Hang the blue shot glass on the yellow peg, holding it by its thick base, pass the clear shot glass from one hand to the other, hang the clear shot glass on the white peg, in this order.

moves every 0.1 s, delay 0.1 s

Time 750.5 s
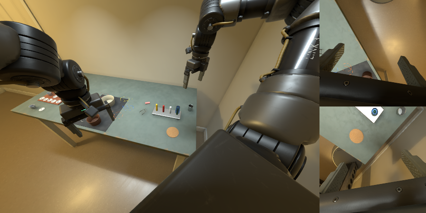C544 R543576375500600500579500561110e592494337 L438585312500600500421500439110e422482256

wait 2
R500503502501499501500
R500507507502498503500
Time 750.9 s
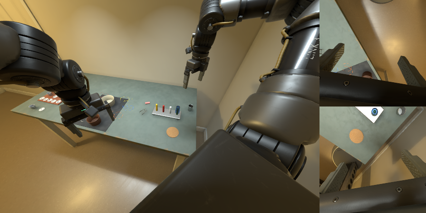C544 R543576375500600500579500561110e592494337 L438585312500600500421500439110e422482256

R499513511504497506500
R498517516506496508500e517518502
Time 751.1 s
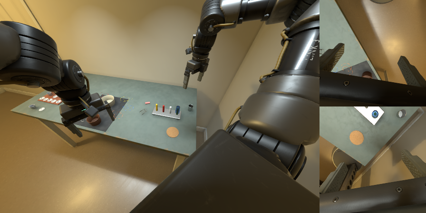C544 R543578377497600502578501563110e593495337 L438585312500600500421500439110e422482256

R497522519508494510500e521522502
R495526522510494512500e524528502
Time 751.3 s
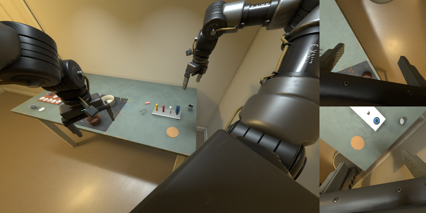C544 R543581380491599506576503565110e596499338 L438585312500600500421500439110e422482256

R491529525513495514500e528536502
R487531527515495516500e529544502
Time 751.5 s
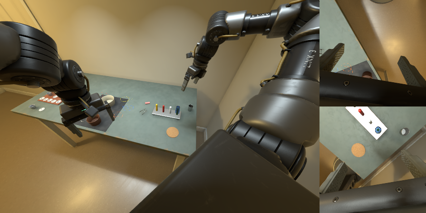C544 R542587385482598512572504569110e601504338 L438585312500600500421500439110e422482256

R484532528516496517500e529550502
R481532528518499518500e528557501
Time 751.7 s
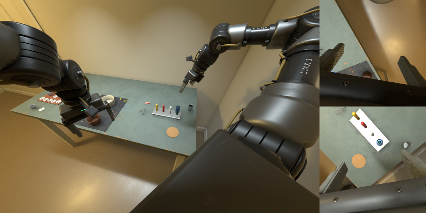C544 R539593390471593521569505572110e606512339 L438585312500600500421500439110e422482256

R479531527519502518500e525563500
R476530525519505518500e521568499
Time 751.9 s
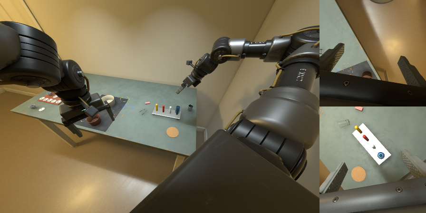C544 R535600396460586532569505573110e611523339 L438585312500600500421500439110e422482256

R475528523519508518500e517573496
R475527519518511518500e511576495
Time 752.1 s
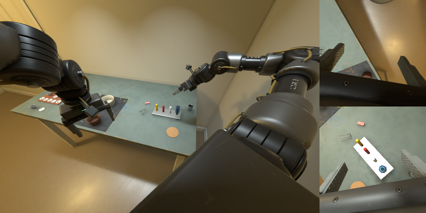C544 R530606401451576544571504571110e615536339 L438585312500600500421500439110e422482256

R476526515516514517500e504579493
R477527510513518515500e496578493
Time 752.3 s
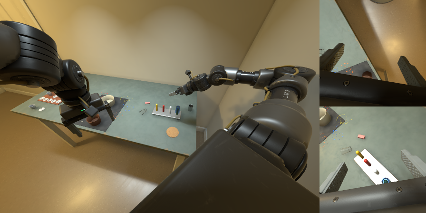C544 R526611404447564556575505565110e618550338 L438585312500600500421500439110e422482256

R481525506510521513500e488575492
R487522504508523509500e483571491
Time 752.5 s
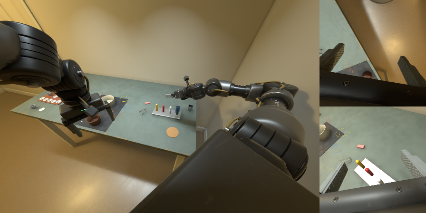C544 R521617406449553568583508556110e617566337 L438585312500600500421500439110e422482256

R498515504506526505500e480563490
R509510504504527501500e479553491
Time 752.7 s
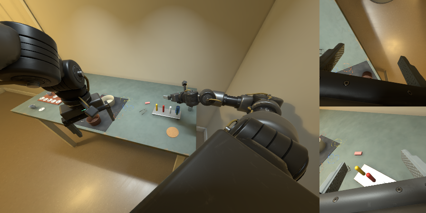C544 R519621407458547577590511542110e614580335 L438585312500600500421500439110e422482256

R518508502501527498500e479544492
R522510497497525497500e480537492
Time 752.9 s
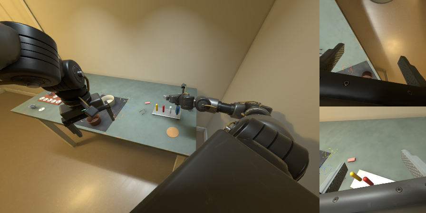C544 R522623408473546585596510525110e610591334 L438585312500600500421500439110e422482256

R522512492493523496500e480532493
R520516486490521496500e481528494
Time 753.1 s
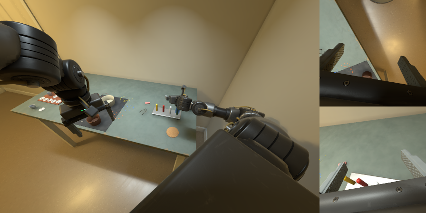C544 R526625407489548587599509508110e606598332 L438585312500600500421500439110e422482256

R517516482489518497500e482523495
R513517479488515498500e484519496
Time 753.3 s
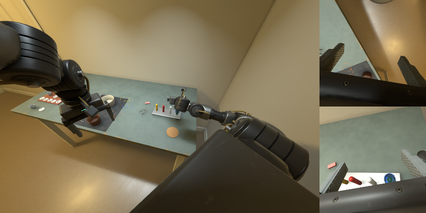C544 R530628404502555584600506494110e602605331 L438585312500600500421500439110e422482256

R510517479487512498500e485516497
R507514481489509498500e488511499
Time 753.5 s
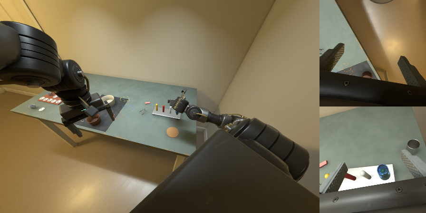C544 R533632400510562578599504484110e599609329 L438585312500600500421500439110e422482256

R504511484491506499500e491509498
R502508488494504499500e493506499
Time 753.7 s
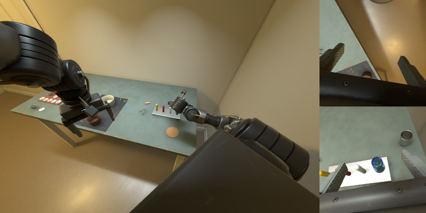C544 R534635396515567572598501479110e596612329 L438585312500600500421500439110e422482256

R501504493496503500500e495504500
hold
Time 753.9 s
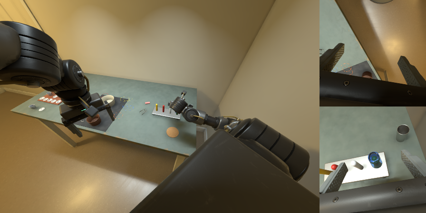C544 R534636394517570569597500476110e595613328 L438585312500600500421500439110e422482256

hold
R500500501500500500460
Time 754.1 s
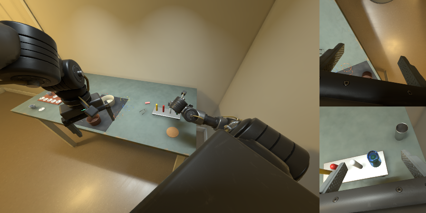C544 R534636394517571569597500475110e595613328 L438585312500600500421500439110e422482256

R501504504500500500460
R502508507500500500460
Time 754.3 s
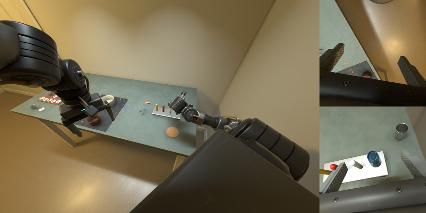C544 R534636394517571569597500475110e594613328 L438585312500600500421500439110e422482256

R503514513500499499460
R504519518500499499460
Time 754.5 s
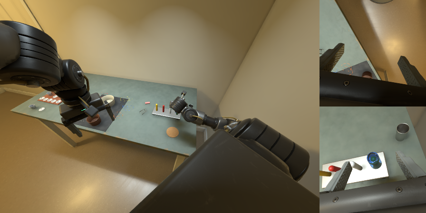C544 R535638396517571569597500475083e594614328 L438585312500600500421500439110e422482256

R505520519500500500469
R505518517500500500482
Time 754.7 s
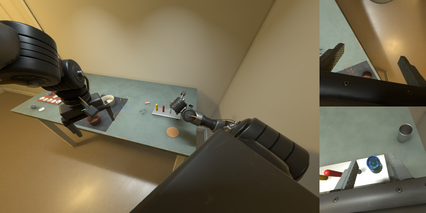C544 R535642400517571568597500476054e592617326 L438585312500600500421500439110e422482256

R503514513500500500500
R502509509
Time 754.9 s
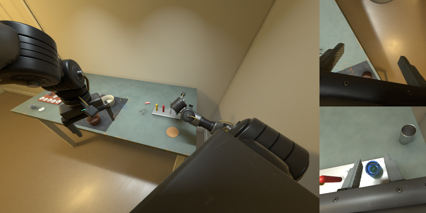C544 R536646403517571568597499476043e590620324 L438585312500600500421500439110e422482256

R501504504
hold
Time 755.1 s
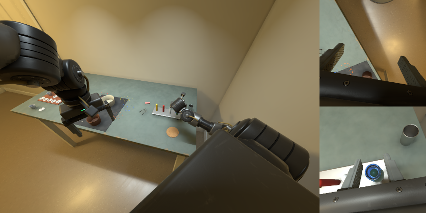C544 R537648405517571568597500476043e588622323 L438585312500600500421500439110e422482256

R500500500
R500499500500500500479
hold
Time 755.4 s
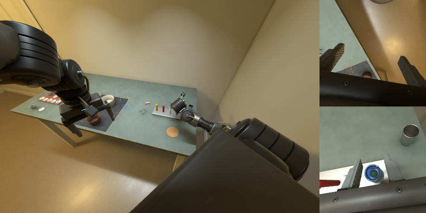C544 R537648405517571568597500476043e588622323 L438585312500600500421500439110e422482256

hold
hold
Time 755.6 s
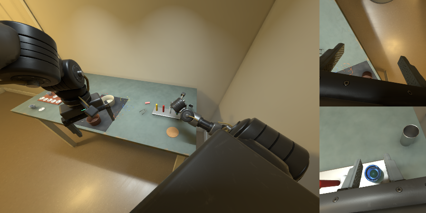C544 R537648405517571568597500476040e588622323 L438585312500600500421500439110e422482256

hold
R500500500
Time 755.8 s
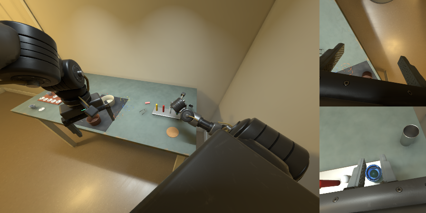C544 R537648405517571568597500476028e588622323 L438585312500600500421500439110e422482256

R500499500500500500492
R500492500
R500482500
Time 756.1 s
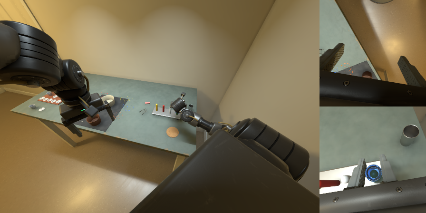C544 R537647405517571568597500476028e588622323 L438585312500600500421500439110e422482256

R500468500
R497458500
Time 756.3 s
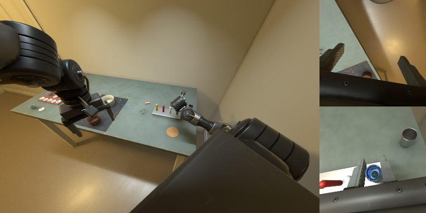C544 R537643405517571568597500476028e588621323 L438585312500600500421500439110e422482256

R485458504
R470466508
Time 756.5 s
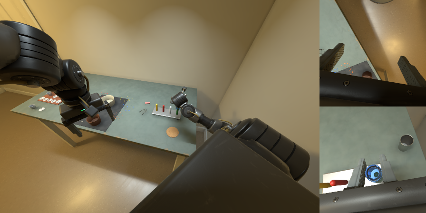C544 R536634405517571568597500476028e587620325 L438585312500600500421500439110e422482256

R456481512
R448492514
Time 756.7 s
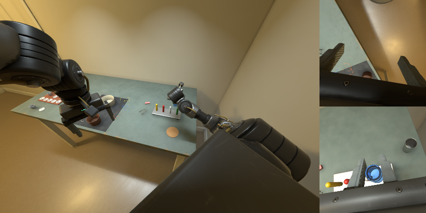C544 R529628407517571568597499476028e583618332 L438585312500600500421500439110e422482256

R443499514
R443501513
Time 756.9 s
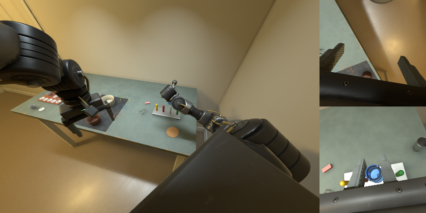C544 R518627410518571568597499476028e575616338 L438585312500600500421500439110e422482256

R447505512
R455508510
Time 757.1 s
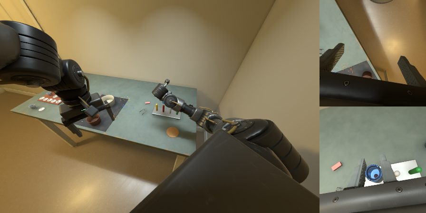C544 R507628413518571568597499475028e566614343 L438585312500600500421500439110e422482256

R466510508
R478509505
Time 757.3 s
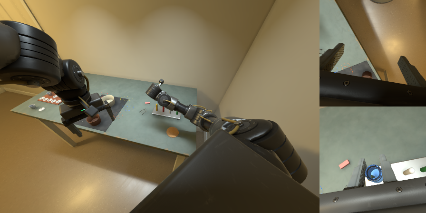C544 R499629415518571568597499476028e558613345 L438585312500600500421500439110e422482256

R490506502
hold
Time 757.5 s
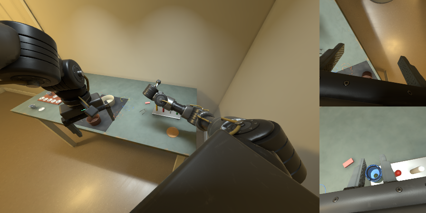C544 R495631416518571568597499476028e554612346 L438585312500600500421500439110e422482256

hold
R500500499
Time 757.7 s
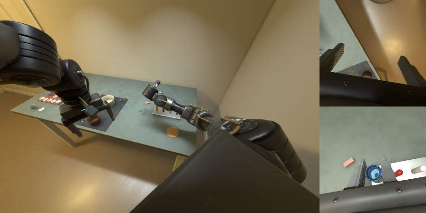C544 R495631416517571568597499476028e553612346 L438585312500600500421500439110e422482256

hold
hold
R500506500501500500500
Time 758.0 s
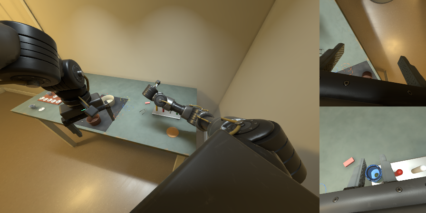C544 R495631415517571568597500476028e553613346 L438585312500600500421500439110e422482256

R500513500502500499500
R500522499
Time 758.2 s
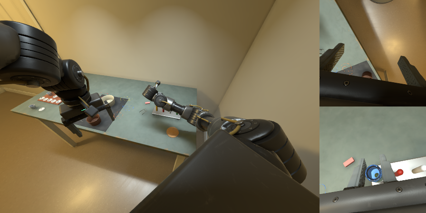C544 R494633416517570569597500476028e553613346 L438585312500600500421500439110e422482256

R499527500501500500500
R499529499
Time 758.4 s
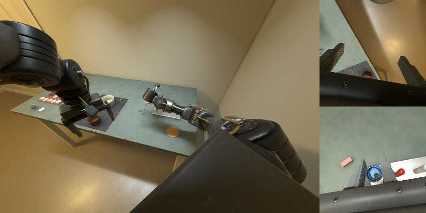C544 R494638416518570570597499476028e554613346 L438585312500600500421500439110e422482256

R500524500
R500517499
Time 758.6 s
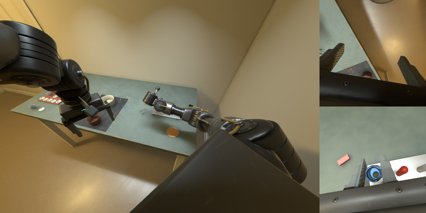C544 R494644415518569570597499476028e554614345 L438585312500600500421500439110e422482256

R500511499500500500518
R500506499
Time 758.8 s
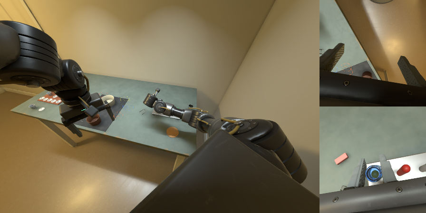C544 R494647415518569570597500476028e554615344 L438585312500600500421500439110e422482256

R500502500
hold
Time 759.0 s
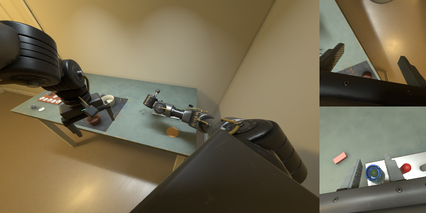C544 R494648415518569570597499476046e554615344 L438585312500600500421500439110e422482256

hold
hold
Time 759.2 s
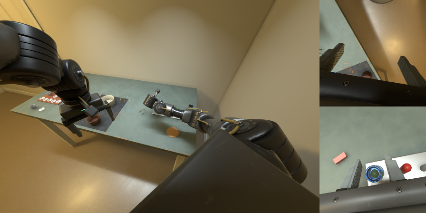C544 R494648416518569570597499476046e554615344 L438585312500600500421500439110e422482256

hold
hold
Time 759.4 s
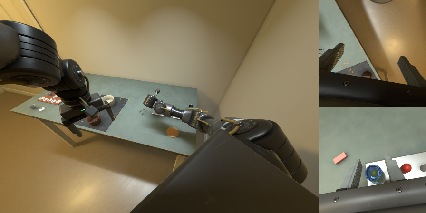C544 R494648416518569570597499476046e554615344 L438585312500600500421500439110e422482256

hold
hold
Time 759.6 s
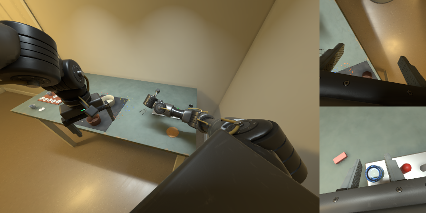C544 R494648416518569570597499476046e554615344 L438585312500600500421500439110e422482256

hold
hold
